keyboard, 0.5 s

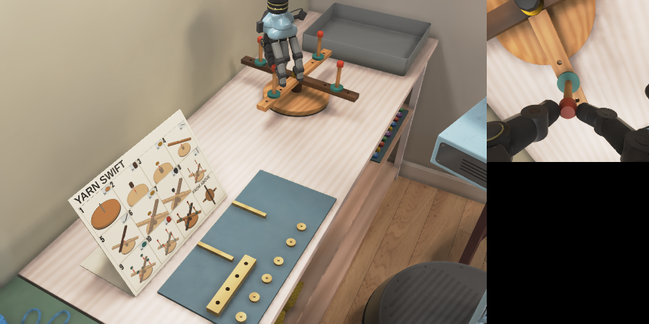R 92 798 1387, -1 100 1, 47 1 -88, 17, tips 0 -21 175, 30 94 176, 0 19 178, -30 95 176. Base. Camera 1006, 0 65 76, 100 1 0

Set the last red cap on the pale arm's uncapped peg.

> r36 x15
